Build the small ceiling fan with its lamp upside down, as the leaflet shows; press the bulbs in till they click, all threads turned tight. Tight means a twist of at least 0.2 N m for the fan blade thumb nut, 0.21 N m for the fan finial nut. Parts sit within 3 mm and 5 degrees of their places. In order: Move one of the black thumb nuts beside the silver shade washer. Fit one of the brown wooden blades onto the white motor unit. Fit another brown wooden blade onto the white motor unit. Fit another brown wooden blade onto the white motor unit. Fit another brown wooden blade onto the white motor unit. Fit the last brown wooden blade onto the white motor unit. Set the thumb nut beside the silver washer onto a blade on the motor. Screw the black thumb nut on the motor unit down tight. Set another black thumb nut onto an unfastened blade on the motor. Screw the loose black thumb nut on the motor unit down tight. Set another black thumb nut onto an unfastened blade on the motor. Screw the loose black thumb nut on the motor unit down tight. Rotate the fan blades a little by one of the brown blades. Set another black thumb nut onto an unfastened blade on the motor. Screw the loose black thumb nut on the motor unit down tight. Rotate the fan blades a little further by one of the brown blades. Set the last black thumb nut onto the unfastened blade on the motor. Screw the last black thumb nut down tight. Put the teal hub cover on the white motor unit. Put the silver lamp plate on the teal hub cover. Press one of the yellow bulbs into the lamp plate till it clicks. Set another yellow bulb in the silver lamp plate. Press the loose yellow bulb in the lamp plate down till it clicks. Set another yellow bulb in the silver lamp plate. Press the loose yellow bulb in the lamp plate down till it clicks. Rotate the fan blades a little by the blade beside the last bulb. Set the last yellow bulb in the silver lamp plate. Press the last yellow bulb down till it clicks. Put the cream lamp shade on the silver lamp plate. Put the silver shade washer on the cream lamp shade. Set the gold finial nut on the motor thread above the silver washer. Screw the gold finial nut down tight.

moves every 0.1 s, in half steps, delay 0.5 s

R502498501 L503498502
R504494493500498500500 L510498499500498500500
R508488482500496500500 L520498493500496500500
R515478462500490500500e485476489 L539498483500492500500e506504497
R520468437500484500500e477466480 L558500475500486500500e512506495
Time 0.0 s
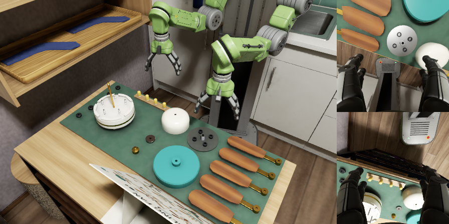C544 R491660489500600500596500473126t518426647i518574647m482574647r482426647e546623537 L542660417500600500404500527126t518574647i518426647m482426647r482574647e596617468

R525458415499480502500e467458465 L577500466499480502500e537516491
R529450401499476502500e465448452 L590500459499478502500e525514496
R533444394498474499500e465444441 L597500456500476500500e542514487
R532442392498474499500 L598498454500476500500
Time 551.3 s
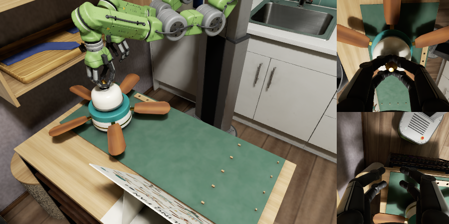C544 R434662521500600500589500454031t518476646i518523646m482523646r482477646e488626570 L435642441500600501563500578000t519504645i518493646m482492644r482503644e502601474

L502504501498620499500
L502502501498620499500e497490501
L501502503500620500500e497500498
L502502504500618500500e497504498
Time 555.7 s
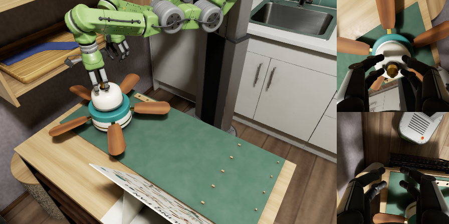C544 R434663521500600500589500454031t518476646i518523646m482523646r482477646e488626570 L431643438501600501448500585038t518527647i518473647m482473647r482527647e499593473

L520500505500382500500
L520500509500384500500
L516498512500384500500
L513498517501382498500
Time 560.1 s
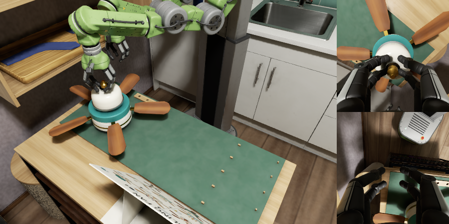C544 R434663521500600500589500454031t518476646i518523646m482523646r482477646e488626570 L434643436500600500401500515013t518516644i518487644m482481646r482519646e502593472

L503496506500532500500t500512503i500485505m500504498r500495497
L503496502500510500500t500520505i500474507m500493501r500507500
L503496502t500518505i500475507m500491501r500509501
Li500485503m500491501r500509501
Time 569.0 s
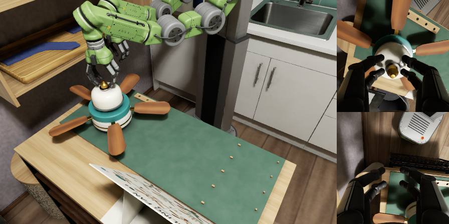C544 R434662521500600500589500454031t518476646i518523646m482523646r482477646e488626570 L436643445501600500598499479038t518527647i518473646m482473646r482526646e500608476

L509496505500538500500t500496501i500504501r500501501
L515496511500592500500t500499500i500501500m500503500r500497500
L519498511502616501500t500487495i500519493m500520493r500480493
L521498507502618501500t500477489i500532483m500534484r500466484
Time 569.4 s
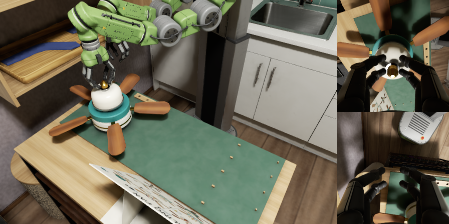C544 R434662521500600500589500454031t518476646i518523646m482523646r482477646e488626570 L432643443501600500572499569027t518521647i518478647m482478646r482522646e497607474

L522498501500618500500t500476487i500534480m500538479r500461478
L522498499500618500500t500485492i500521488m500535481r500464481
L519498495500618500500t500510504i500486506m500502501r500498501
L517498491500618500500r500497501
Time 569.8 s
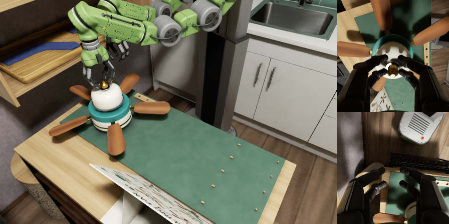C544 R434662521500600500589500454031t518476646i518523646m482523646r482477646e488626570 L432643444500600500584500554019t518517647i518482646m482480646r482521646e498607475

L516498488500618500500t500510503i500486505m500503501
L513500485500618500500i500493502
L507500483500618500500t500501501m500505500r500494499
L503500483500618500500m500506499r500494499
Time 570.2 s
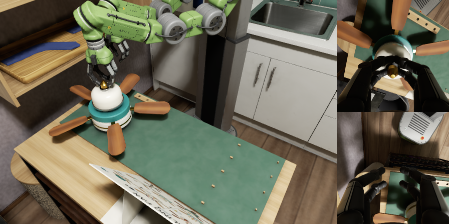C544 R434662521501600500589500454031t518476646i518523646m482523646r482477646e488626570 L436643445500600501595500469000t518507642i518497640m482482646r482518646e502606476

L500500484500618500500m500507498r500493498
L497500485500618500500i500500501r500492498
L494500487499618502500t501499500i500501501m500508498
L490500490499618502500i500501500m500508497r500491497e489488491
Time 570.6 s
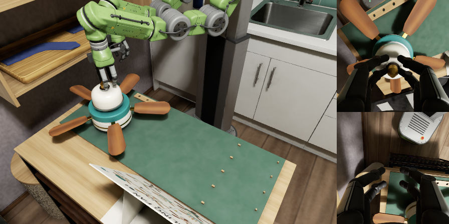C544 R435662521500600500589500454031t518476646i518523646m482523646r482477646e488626570 L439642442500600500537500407018t518517646i518483646m482480648r482519648e505602476

L488500493500618500500m500509497e484496491
L486498497500620500500m500509497r500490497e482496492
L484498500499620502500m500510497r500489497e484492496
L484498504499618502500m500510496r500488496e485494498
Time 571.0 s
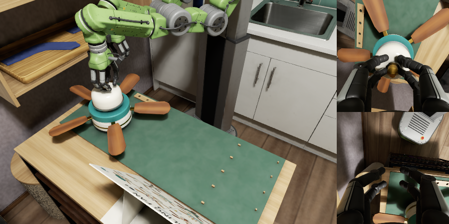C544 R435662521500600500589500454031t518476646i518523646m482523646r482477646e488626570 L439643438501600501452501413018t518517647i518483647m482481648r482519648e505596474

L486498508499618502500m500511496e485498498
L487498511500618500500e486496501
L489498515500618500500m500512496r500487495e489496503
L494498515501610503500t500503500i500497500m500510496r500490495e493496505
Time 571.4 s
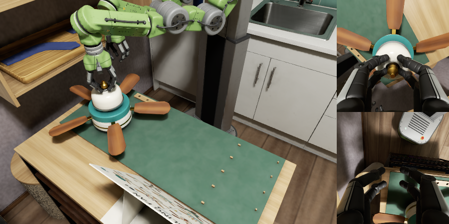C544 R434663521500600500589500454031t518476646i518523646m482523646r482477646e488627570 L436643436501600501402501482016t519516647i518484647m482481648r482519648e502593472

L499498511501574503500t500508500i500492500m500504496r500496496e496498502
L501498505500534500500t500510500i500490500m500500496r500500496e497498501
Li500492500m500499497r500502497
L503496502500502500500m500498498r500503498
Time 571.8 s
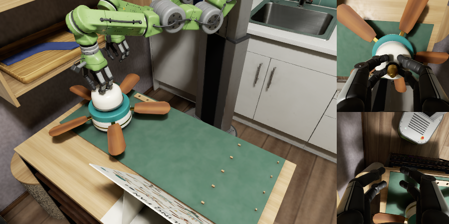C544 R434662521500600500589500454031t518476646i518523646m482523646r482477646e488627570 L432643437501600500423500564016t519516647i518484647m482481647r482519648e500592472

Lm500497500r500503500
Lm500496500r500504501
L503498499500490500500m500496502r500504503
L506498494500450500500m500496502r500504502
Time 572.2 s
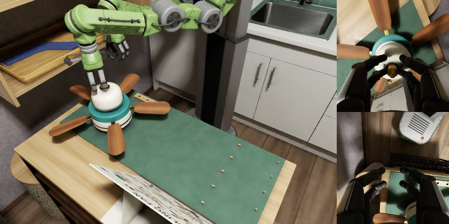C544 R434663521500600500589500454031t518476646i518523646m482523646r482477646e488627570 L431643439500600500468500595026t519521647i518479647m482480646r482519646e499592473

L510498490500408500500
L516498488500386500500m500499501
L518500489500382500500
L520500493498382499500
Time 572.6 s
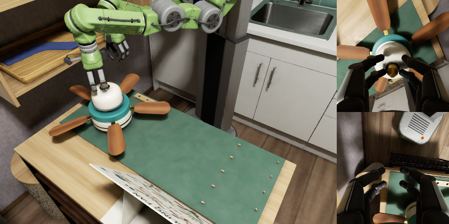C544 R434662521500600500589500454031t518476646i518523646m482523646r482477646e488627570 L431643439500600500471500596037t519527647i518473647m482477644r482523644e499592473

L522498499498382499500
L521498503500382500500
L519498506500382500500e509516501
L518500508500382500500e509504505
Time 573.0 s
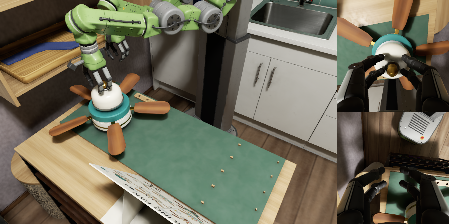C544 R434663521500600500589500454031t518476646i518523646m482523646r482477646e488627570 L432643437500600501423500564037t519527647i518473647m482473646r482527646e499595472

Re497502498 L516498512500384500500e509496508
L514498515501384498500
L511498518501382498500
L505500519500382500500
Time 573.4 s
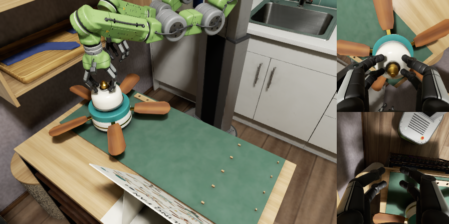C544 R434662521500600500589500454031t518476646i518523646m482523646r482477646e488627570 L436643436500600500402500481037t519527647i518473647m482473647r482527646e501601472

L502500520500382500500
L499498518501382498500
L495498518501382498500
L491498516500382500500
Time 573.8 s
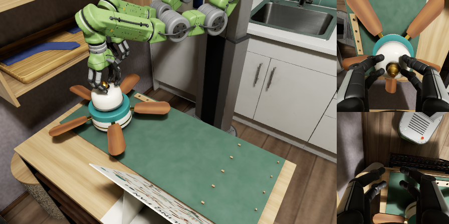C544 R435662521501600500589500454031t518476646i518523646m482523646r482477646e488627570 L439643438500600500451500413037t519527647i518473647m482473647r482527646e504603473

L489498515500382500500
L488498509500382500500
L487498506500382500500
L485496503499382502500
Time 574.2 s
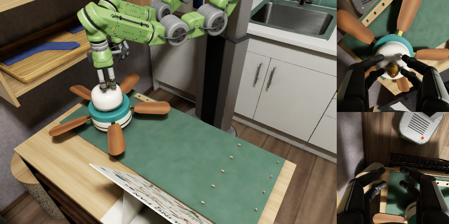C544 R434662521500600500589500454031t518476646i518523646m482523646r482477646e488627570 L439643442500600500537500407037t519527647i518473647m482473647r482527646e503608475

L485498498500382500500t500496500i500503500m500503500r500498501
L487498495500382500500t500494500i500509500m500508500r500493501
L491498492499390502500i500510500m500511500r500489500
L496498495499426502500t500494500i500505500m500505500r500494500
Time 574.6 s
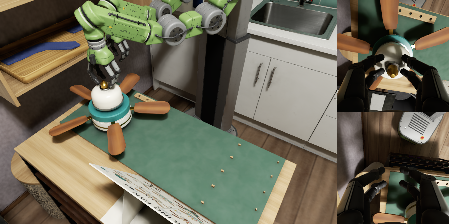C544 R434662521500600500589500454031t518476646i518523646m482523646r482477646e488627570 L436643444501600500595499469037t519527647i518473647m482473647r482527646e501608476

L501498498500474500500t500495500i500504500r500495500
L509498505500540500500t500493497i500509496m500510496r500489496
L517498510500592500500t500486493i500522490m500524490r500476489
L520496509499614502500t500479488i500531482m500535481r500464480
